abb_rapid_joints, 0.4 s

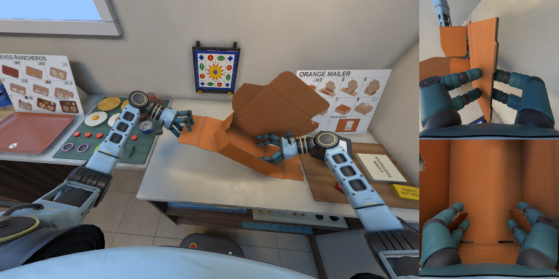R joints 22 39 -23 84 101 -76 8, 496 -157 63, 7 86 -50, 100 -5 6, 89, tips 19 -50 131, 19 55 130, -19 42 132, -19 -45 132. L joints 31 29 -16 82 94 -92 -72, 507 135 134, -5 -87 -49, 2 49 -87, 6, tips 19 5 109, 19 -17 110, -19 -19 109, -19 7 109. Torso joints 735. Base. Head 8 52. Camera 128 11 578, 61 9 -79, 14 -99 0
T_ROB_R: MoveAbsJ [22.0,39.0,-22.5,84.1,101.4,-75.6,7.7], vmax, fine, tool0;
T_ROB_R: g_MoveTo 89.1;
T_ROB_R: Set_thumb [18.7,-50.4,130.8];
T_ROB_R: Set_index [18.6,55.0,130.0];
T_ROB_R: Set_middle [-18.6,42.2,132.3];
T_ROB_R: Set_ring [-18.6,-45.0,131.5];
T_ROB_L: MoveAbsJ [31.4,29.2,-15.8,82.2,94.3,-92.2,-72.1], vmax, fine, tool0;
T_ROB_L: g_MoveTo 6.0;
T_ROB_L: Set_thumb [18.6,5.0,108.8];
T_ROB_L: Set_index [18.6,-17.2,109.7];
T_ROB_L: Set_middle [-18.6,-19.3,108.9];
T_ROB_L: Set_ring [-18.6,7.3,108.7];
Set_torso [734.9];
Set_base [0.0,0.0,0.0];
Set_head [8.0,52.0];

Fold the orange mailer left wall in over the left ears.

T_ROB_R: MoveAbsJ [21.8,38.8,-22.1,83.5,102.0,-75.7,6.5], vmax, fine, tool0;
T_ROB_R: g_MoveTo 73.3;
T_ROB_R: Set_thumb [18.6,-47.1,131.1];
T_ROB_R: Set_index [18.6,37.4,133.0];
T_ROB_R: Set_middle [-18.6,81.3,119.1];
T_ROB_R: Set_ring [-18.6,-75.0,124.5];
T_ROB_L: MoveAbsJ [30.6,29.9,-15.3,78.4,94.5,-92.7,-76.7], vmax, fine, tool0;
T_ROB_L: g_MoveTo 0.5;
T_ROB_L: Set_thumb [18.6,2.6,106.6];
T_ROB_L: Set_index [18.6,-10.9,106.5];
T_ROB_L: Set_middle [-18.6,-14.3,106.9];
T_ROB_L: Set_ring [-18.6,2.8,105.7];
Set_head [7.9,52.0];
